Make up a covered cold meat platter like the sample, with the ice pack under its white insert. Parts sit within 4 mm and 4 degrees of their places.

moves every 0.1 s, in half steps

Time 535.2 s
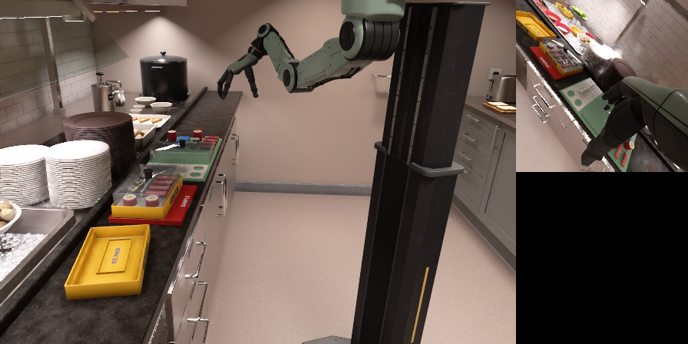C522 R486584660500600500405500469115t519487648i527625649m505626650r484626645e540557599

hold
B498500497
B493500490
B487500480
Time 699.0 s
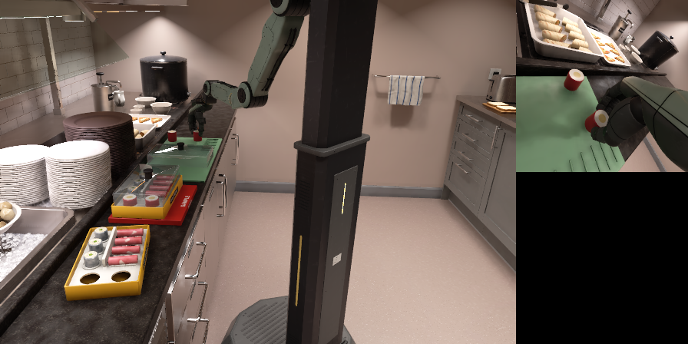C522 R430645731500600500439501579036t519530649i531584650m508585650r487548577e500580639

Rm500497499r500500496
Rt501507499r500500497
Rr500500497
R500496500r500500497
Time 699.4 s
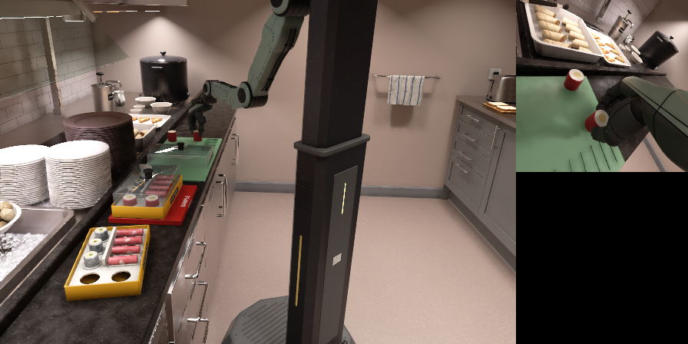C522 R430645731500600500439501579035t519530649i531584650m508585650r487548573e500580639

R500480500
R500462496r500501497
R500450477500498500500
R499448452500494500500
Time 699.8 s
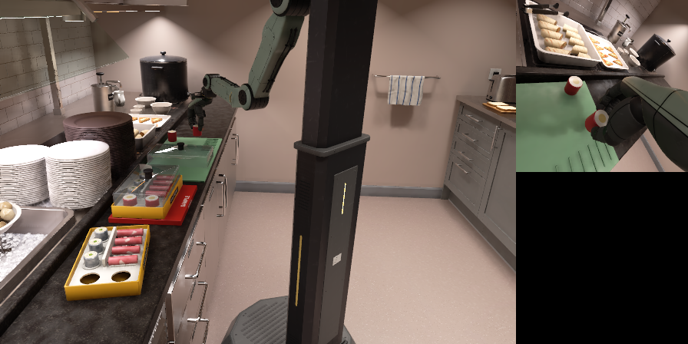C522 R430636727500600500438500578035t519530649i531584650m508584650r487549570e501581637

R499452422500488500500t500507499r500502499
R497456397500484500500
R497464383498482499500
R496468373498480499500
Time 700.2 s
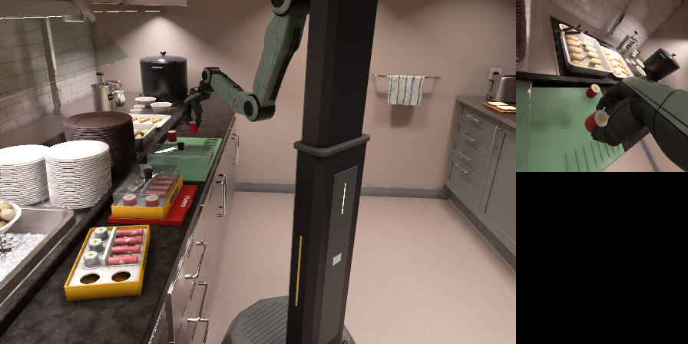C522 R430627705500600501429499570036t519529649i531584650m508584650r487551569e506588623

R496472369498480499500
R496476369498480499500
R496478369498478499500
R497480367497478498500
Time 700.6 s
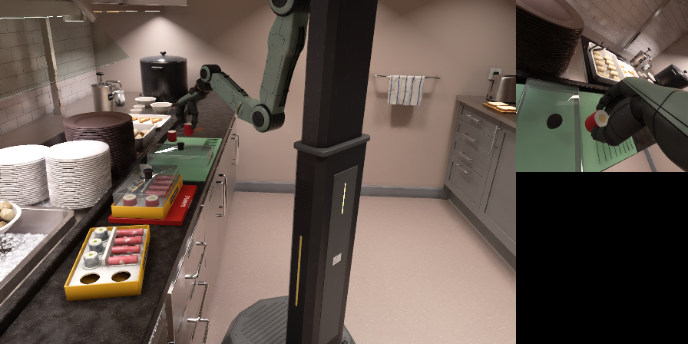C522 R429621676500600502419499558035t519529649i531584650m508584650r487551569e514594608

R499480368497478498500
R499482368497478498500
R498482365498478499500
R498484365498478499500
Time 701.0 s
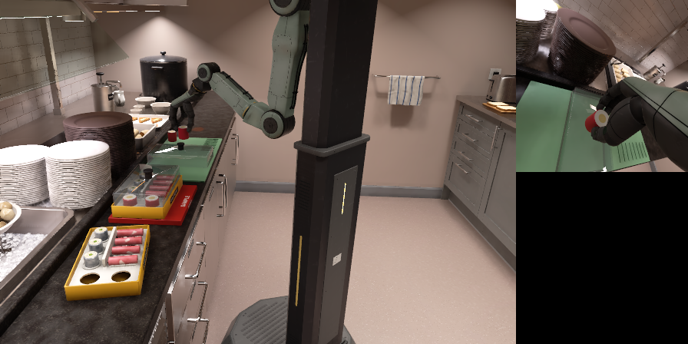C522 R429617646501600502411500545035t519529649i531584650m508584650r487551569e523596597

R500484366496478500500
R500486366496478500500
R502486367497478498500
R500486366496478500500
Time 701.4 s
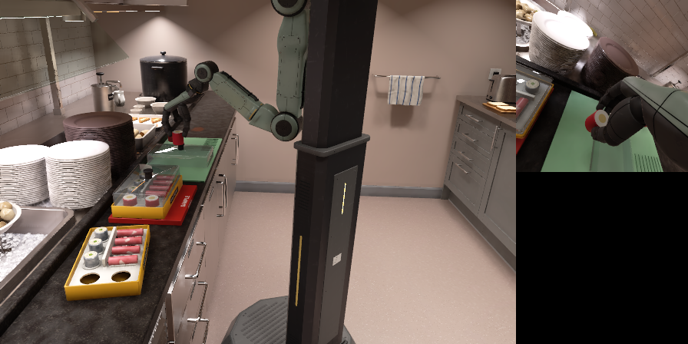C522 R430613617502600501404501530035t519529649i531584650m508584650r487551569e531596592

R501488369496476500500
R501490372497476501500
R500494373497478501500
R500494373496478500500
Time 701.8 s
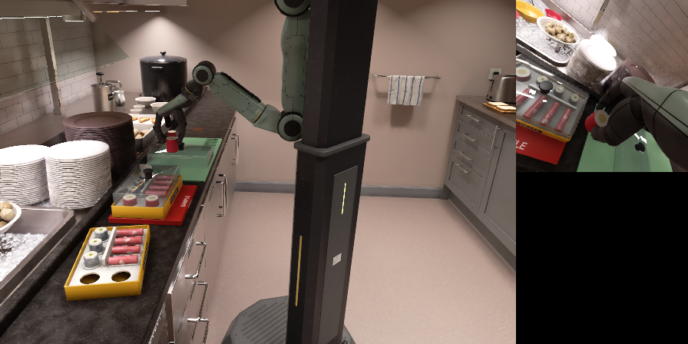C522 R430611589501600501401501513035t519529649i531584650m508584650r487551569e535596592

R500494371496478500500
R500496371498478499500
R501500369498478499500
R499502368496476500500
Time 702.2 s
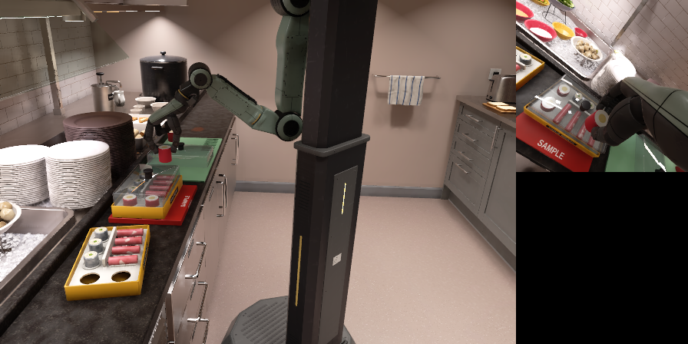C522 R430611561501600501400501497035t519529649i531584650m508584650r487551569e530596592

R498504365496476500500
R497506364497478501500
R497510364497478501500
R497512364497478501500
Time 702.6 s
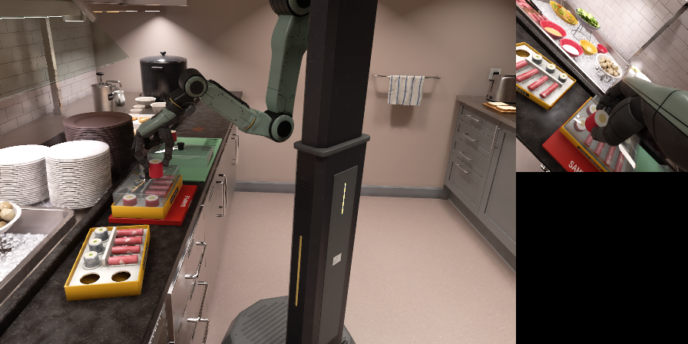C522 R430612531501600501402501480035t519529649i531584650m508584650r487551569e521596586

R497514364497478501500
R497516364497478501500
R496518366497478501500
R496518366497478501500
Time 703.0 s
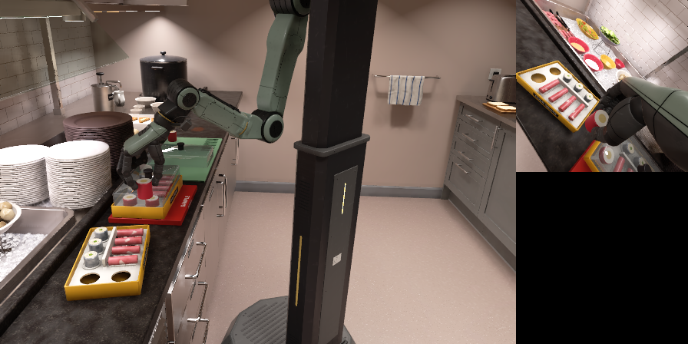C522 R429616502501600501407501464035t519530649i531584650m508584650r487551569e512593574

R498520365497480501500
R498520365497480501500
R498520365497478501500
R497522367497478501500
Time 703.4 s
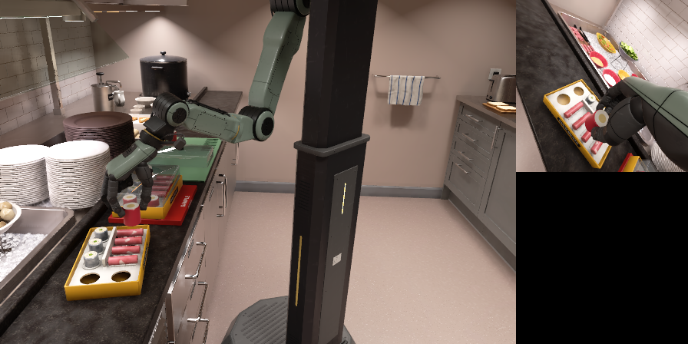C522 R428621473501600501413501450035t519530649i531584650m508584650r487551569e504587559

R498528374497482501500
R500532385497484501500
R502538409497486501500
R500544439496490502500
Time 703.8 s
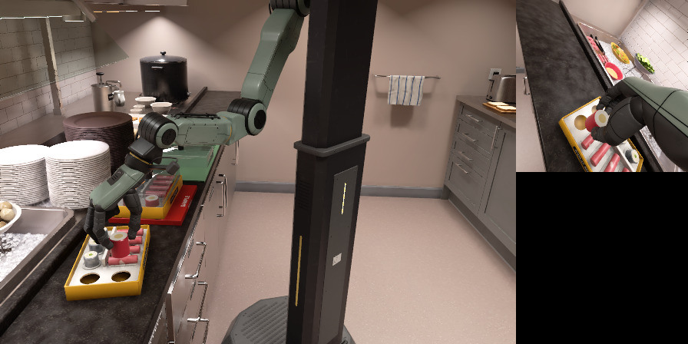C522 R428629450501600501420502441035t519530649i531584650m508585650r487551569e497578544

R502548466496494502500t502508499
R501544487
R501534498
R500516500
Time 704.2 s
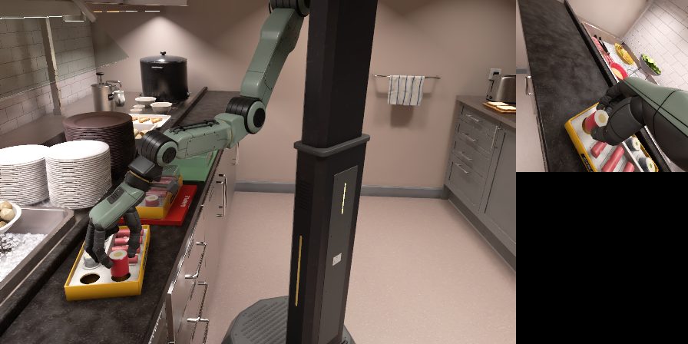C522 R428637448500600500421501439035t520530649i531584650m508584650r487551569e497576541

hold
hold
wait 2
R499514502t500507498i500496500
R500528500
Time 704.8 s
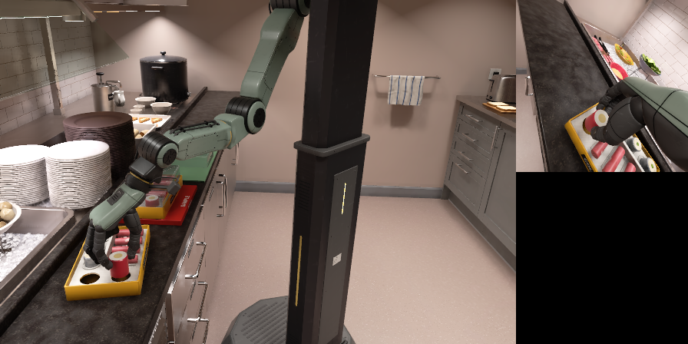C522 R428638447500600500421500439035t520530649i531584650m508585650r487551569e497576541

R500532500
R500526500
R500522500
R500516500
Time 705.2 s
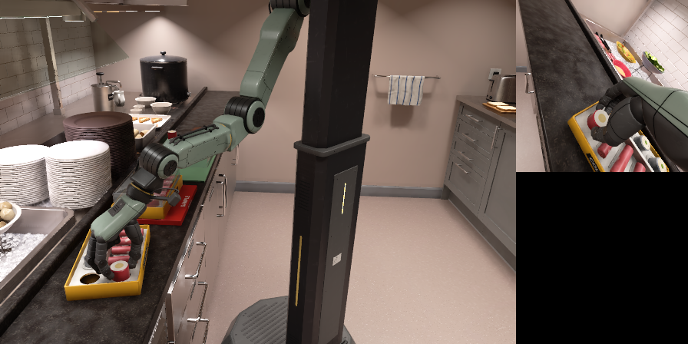C522 R428645447500600500420500439035t519530649i531584650m508585650r487551569e496576541

R500508500
hold
hold
Rt500506499i500497499m500498500
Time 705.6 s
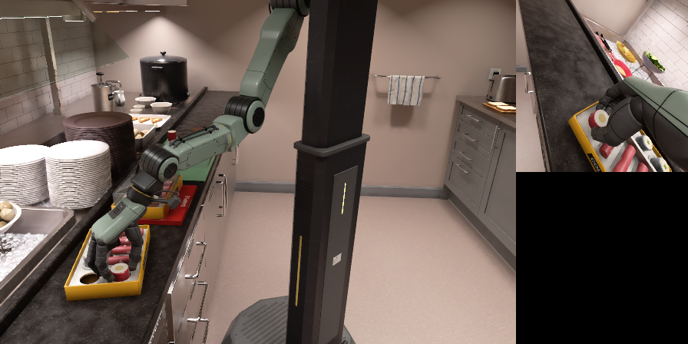C522 R428646447500600500421500439035t519530649i531584650m508585650r487551569e496576541

Rt500502500i500499500m500499500
Rt500499500i500501500m500501500
hold
Rt500499500i500501500m500501500
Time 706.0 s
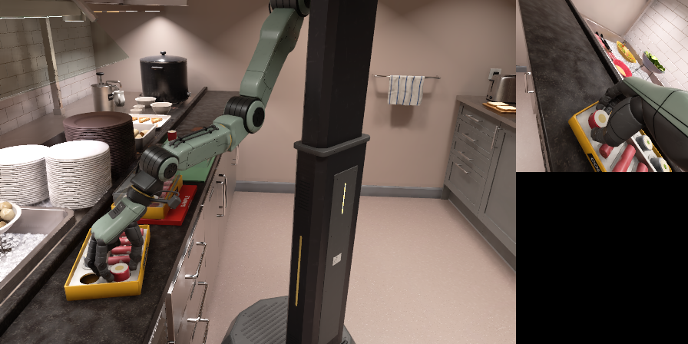C522 R428646447500600500421500439038t519528649i531585650m508586650r487551569e496576541

Rt500499500i500501500m500501500
Rt500497500i500503500m500503500
Rt500497500i500504500m500504500
Ri500504500m500502500r500499503
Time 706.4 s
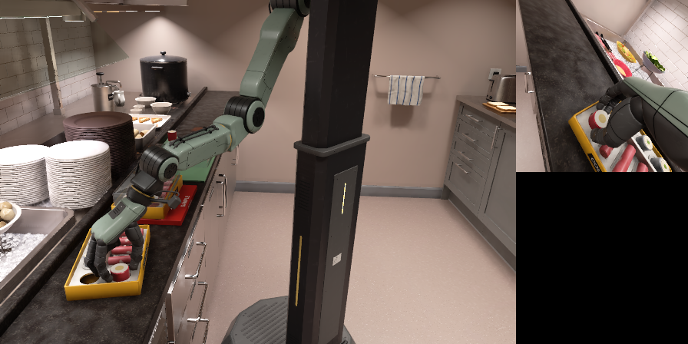C522 R428646447500600500421500439044t519525649i531588651m508589650r487551569e496576541

Ri500501500r500498506
Rt501499500m500499500r500498508
Rr500499506
Rr500499504
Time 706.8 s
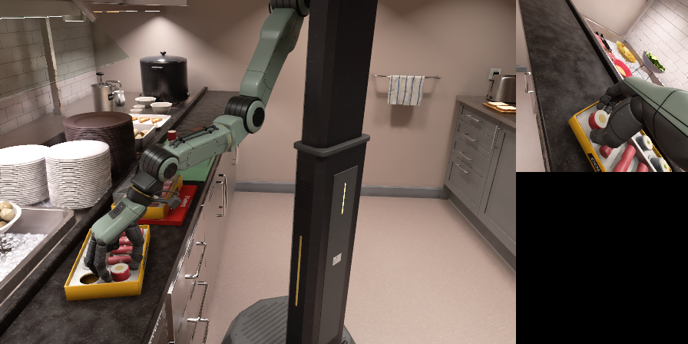C522 R428646447500600500421500439045t520524649i531589651m508588650r487549577e496576541

Ri499499499
Rr500500502
R500498500
R500480500
R499462502
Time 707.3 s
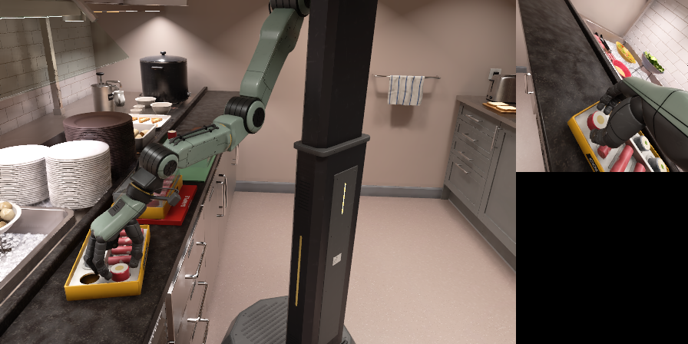C522 R428643447500600500421500439045t520524649i530588650m508588650r487549580e496576541

R495456509500510500500
R487460520499522497500
R479472534499536497500
R470484545498550499500
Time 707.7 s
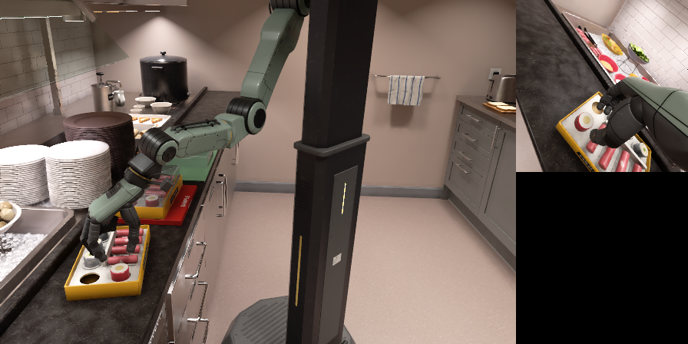C522 R424635453501600499409501458045t520524649i530588650m508588650r487549580e497577542

R464492551497560498500
R461496556497564498500
R463498557497566501500
R464498558497566501500
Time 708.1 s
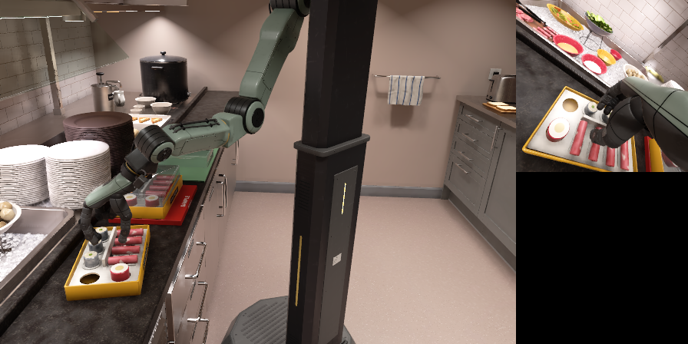C522 R416634465501600494400501505045t520524649i530588650m508588650r487549580e496576542

R464496558496566502500
R463496560496566502500
R465498561496566502500
R468500560498564503500
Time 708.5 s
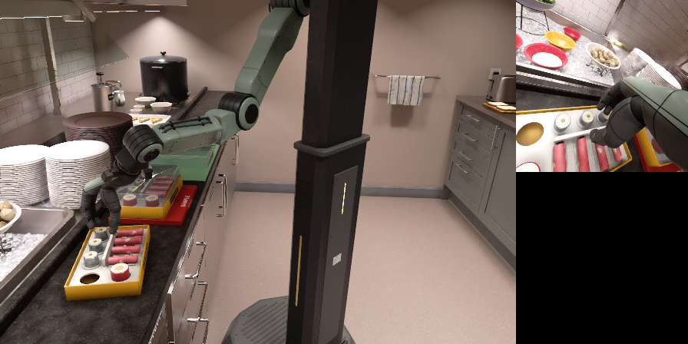C522 R408634478495599491415501553045t520524649i530588650m508588650r487549580e492573540

R470502552497556505500
R476506544498548503500
R485508533499536502500
R489506521499522502500
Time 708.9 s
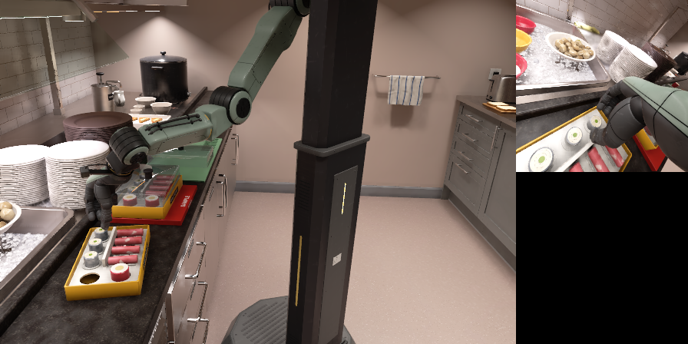C522 R403635487490599491436501577045t520524649i530588650m508588650r487549580e486568537

R495504511499510502500
hold
hold
hold
hold
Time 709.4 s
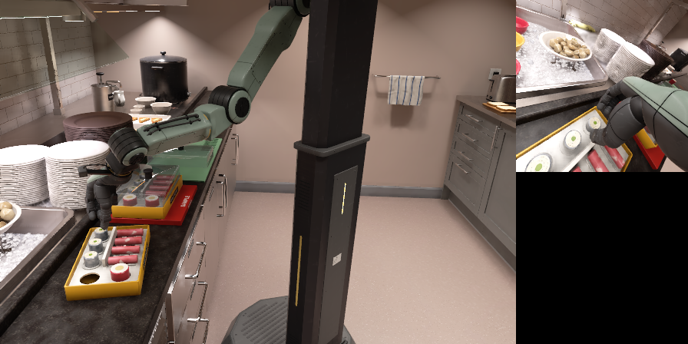C522 R403635487489599491438500579045t520524649i530588650m508588650r487549580e485568537

R497512501t500503500i500498500m500497500
R497524501503502499500i501500500m500499499
R499530502t500507499i500498500m500497499r500500497
R500532500t500501500m500498500r500499500
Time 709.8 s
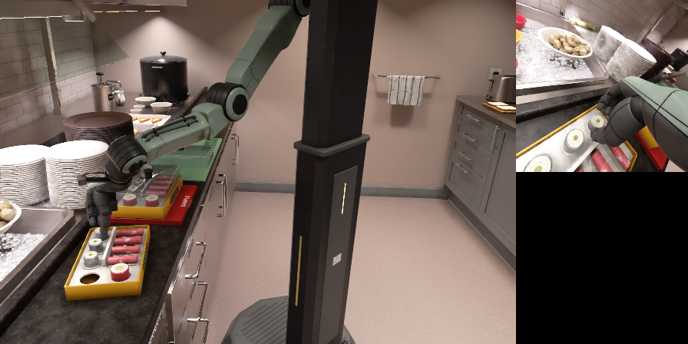C522 R402641488489599492439500579038t520529648i531586650m508586649r487549578e484565535

R499528502t500502499i500499500m500500501
R500518500t500504499i500498500m500498500r500500499
Rt500499500i500501500m500501500r500501501
R500502500t500502500i500499500m500498500r500501500
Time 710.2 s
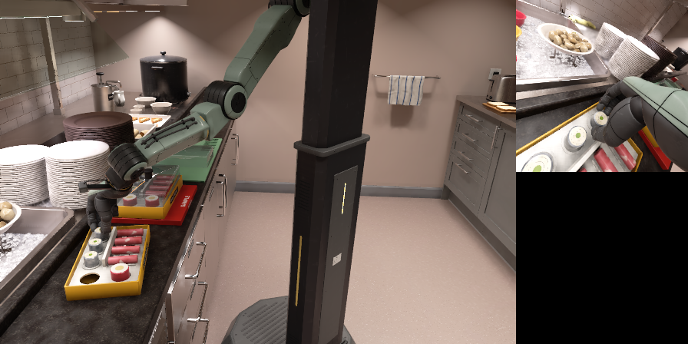C522 R402644488489599492439500579036t520530648i531585650m508585649r487549579e483564534

Rt500497501m500500501r500500501
hold
Rt500499500m500499500
Rt500504500i500497500m500495499
Ri500496500m500494499
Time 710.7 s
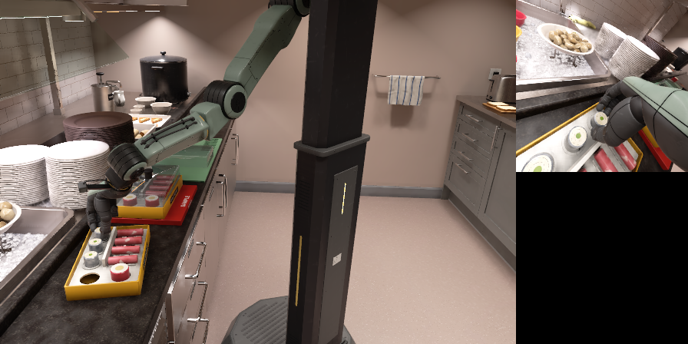C522 R402644488489599492439500579032t520531648i531583650m508582650r487548579e483564534

Rt500504500m500495500
Rt499500500i500496500m500499500
Rt500499500m500501500
Ri500496500
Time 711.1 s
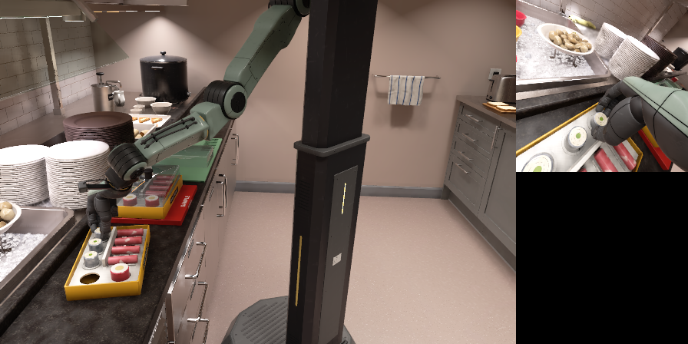C522 R402644488489599492439500579030t520531649i531579650m508580650r487548579e483564534

Rt500501500i500501500m500499500
Rt500505499i499500500m500498499r500500499
R502500501r500500497
Ri500499500m500498500r500500496
